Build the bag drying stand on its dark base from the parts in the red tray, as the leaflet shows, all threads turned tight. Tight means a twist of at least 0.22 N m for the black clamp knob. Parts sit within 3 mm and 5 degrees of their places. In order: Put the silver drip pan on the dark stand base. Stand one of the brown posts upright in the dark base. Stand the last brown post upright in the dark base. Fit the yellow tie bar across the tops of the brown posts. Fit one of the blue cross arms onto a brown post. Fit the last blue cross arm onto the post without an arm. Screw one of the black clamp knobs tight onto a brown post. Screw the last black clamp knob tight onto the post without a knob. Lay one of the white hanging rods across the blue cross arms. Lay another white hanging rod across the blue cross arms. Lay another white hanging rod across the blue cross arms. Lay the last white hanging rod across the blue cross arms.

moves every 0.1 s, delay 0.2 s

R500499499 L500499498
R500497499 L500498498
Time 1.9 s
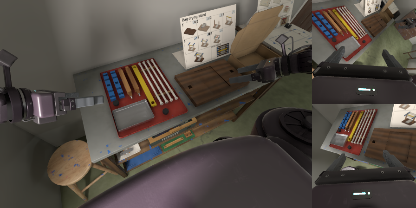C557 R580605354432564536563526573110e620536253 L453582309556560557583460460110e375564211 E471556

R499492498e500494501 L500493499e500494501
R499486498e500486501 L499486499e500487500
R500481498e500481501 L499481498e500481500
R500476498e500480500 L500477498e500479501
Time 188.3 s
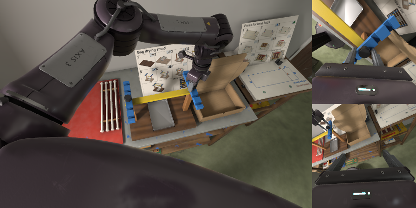C561 R644604259479564574596526505110e597534160 L543639351500600500544500590043e479547321 E517560

L499499498500443500500e504500498
L498499498500443500500e503502499
Re502500501 L498498500500443500500e504502498
L497501499500447500482e503502498
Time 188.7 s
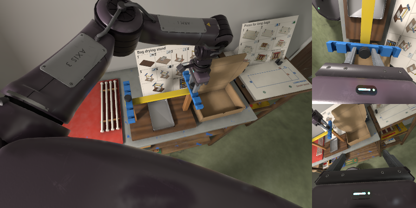C561 R643605259479564574596526505110e598535161 L543640351500600500458500591043e478548321 E517560

L498500498500467500500
hold
hold
L498499499500500500500
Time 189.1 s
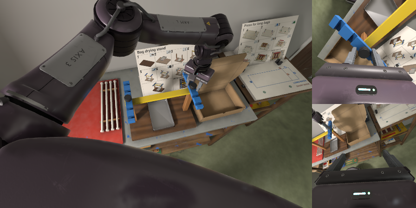C561 R643604259479564574596526505110e597534160 L543639351500600500419500558043e479547321 E517560

hold
L498499499500504500500
L498499499500525500500e505493498
L498499499500547500500
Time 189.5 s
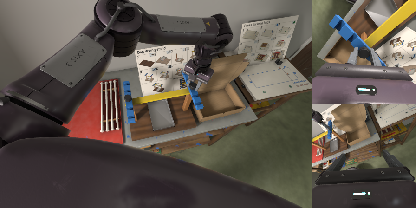C561 R643604259479564574596526505110e597534160 L543639351500600500420500560033e478547321 E517560

L499499499500556500500
L499499498500557500500e507486495
L499499498500558500500
L498499499500558500500
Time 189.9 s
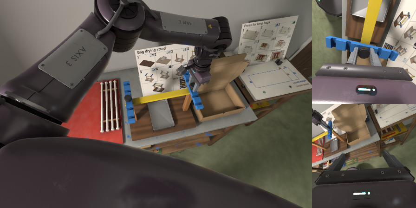C561 R644604259479564574596526505110e598534160 L543639351500600500487500599033e480541319 E517560

L498499498500557500500e505497497
L498499498500557500500e503503499
L498499499499558500500e503504499
L498499499499558500500e502502499
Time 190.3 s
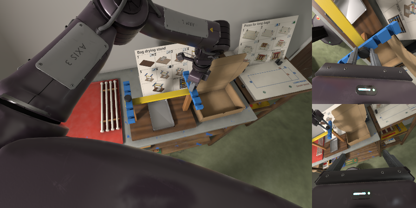C561 R643604259479564574596526505110e597534160 L543639351500600501569500573033e481538319 E517560

L498499498499557500500e502501499
L498499498500557500500e503502499
L497499498500558500500e503503499
L497499498499558500500e504501498
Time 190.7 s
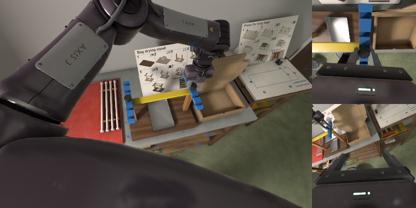C561 R643604259479564574596526505110e597534160 L543639351500600500600500493033e481539318 E517560

L497499499499558500500e504501498
L497499499500557500500e503503499
L497499499500557500500e502502499
L497499499500558500500e502501499
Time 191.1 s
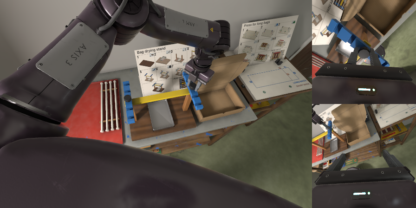C561 R643604259479564574596526505110e597534160 L543639351500600500557501418033e481538318 E517560

L497499499499558500500e502501499
L496499499499554500500e503503499
L497499498500533500500
L497499499500512500500
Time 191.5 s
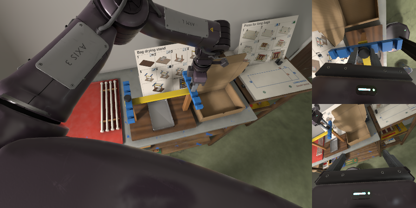C561 R643604259479564574596526505110e597534160 L543639351500600500469500405033e481538318 E517560

L498499499
L498499499500500500490
L498499499500503500500
L498499499500518500500e501504500
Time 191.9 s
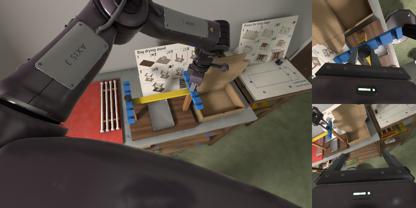C561 R643604259479564574596526505110e597534160 L543639351500600500465500406033e481538318 E517560

L499499499500531500500
L498499499499523500500
L499499498499509500490e503503499
L499499498500502500490
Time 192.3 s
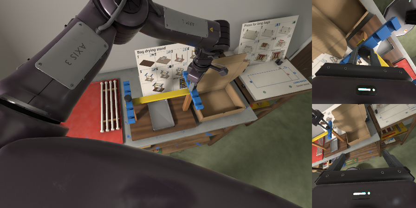C561 R643604259479564574596526505110e597534160 L543639351500600500438500421031e481538318 E517560

L499499498500501500490
hold
hold
L498499499500519500500
L498499499500534500500
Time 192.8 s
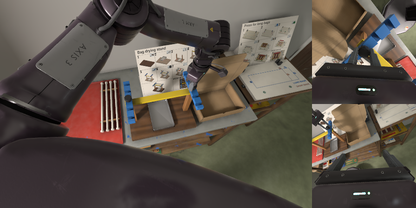C561 R644604259479564574596526505110e598534160 L543639351500600500437500422031e481538318 E517560

L498499498500525500500
L498499498
hold
hold
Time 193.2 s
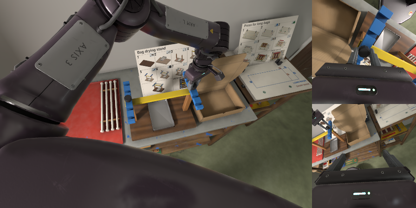C561 R643604259479564574596526505110e597534160 L543639351500600501417500445032e482536318 E517560

L498499499499520500500
L498499499499535500500
L498499498500526500490
L497499498500510500490
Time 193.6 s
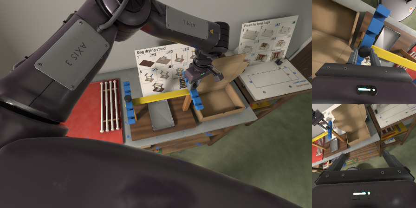C561 R643604259479564574596526505110e597534160 L543639351500600500405500468034e483534317 E517560

L497499499
hold
hold
hold
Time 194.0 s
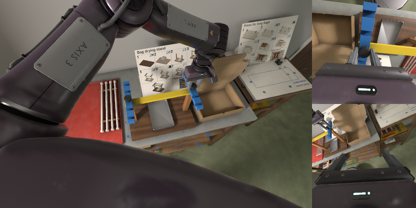C561 R643604259479564574596526505110e597534160 L543639351500600500403500476033e483533316 E517560

hold
L497499499500500500522
hold
hold
hold
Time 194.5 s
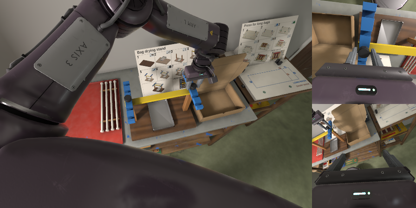C561 R643604259479564574596526505110e597534160 L543639351500600500403500476055e483533317 E517560

L499493499
L498483499
L488476500501495500495
L471475501503485500500
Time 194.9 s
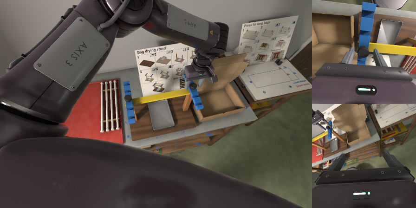C561 R644604259479564574596526505110e597534160 L543637351500600500403500476055e482531316 E517560

L457481504505477500490
L447491510506472500500
L443499515506470499495
L445504520506470498500e453509512
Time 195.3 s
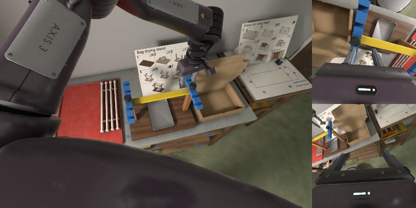C561 R643604259479564574596526505110e597534161 L529628353499600505412502452045e465523321 E517560

L447507524506469498497e456517511
L448510527507469497500e460513506
L449512528507470496497
L450513529507470496500e464519502
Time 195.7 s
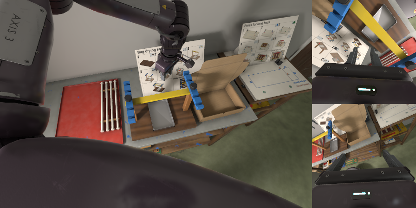C561 R644604259479564574596526505110e598534160 L506630362498599514445511417037e445527324 E517560

L450514529507470495496e465524501
L450516529507470494500e465528499
L450518527508470493497e466526496
L448520523508470493500
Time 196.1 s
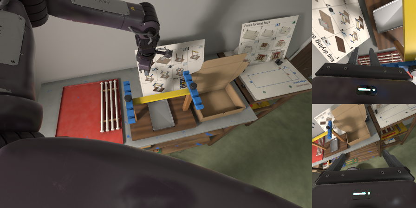C561 R644604259479564574596526505110e598534160 L484637376496597523489523403030e428537324 E517560

L449521517508471492496
L448524509508471491500
L449526499509471491497
L450526490509471490500
